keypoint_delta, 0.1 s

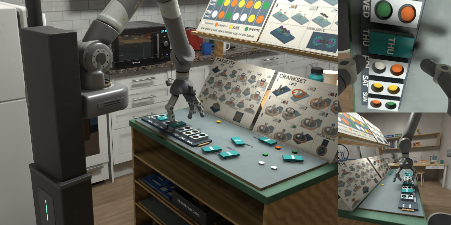R 55 614 1775, -1 100 -1, 77 2 63, 81, tips 0 -54 176, 30 100 174, 0 50 178, -30 101 174. Base. Camera 702, 0 32 95, 100 0 0

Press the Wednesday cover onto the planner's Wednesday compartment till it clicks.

R546499475512500480491500519t500498500i500517489m500505500r500515490 B500500500
